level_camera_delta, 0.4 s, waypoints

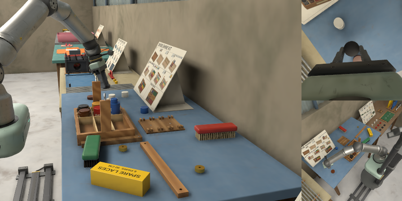R -234 369 1545, 29 96 -4, -16 0 -99, 47. Base. Camera 441, 0 28 96, 100 0 0

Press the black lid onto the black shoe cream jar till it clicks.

R482428374499510500490 B500500500
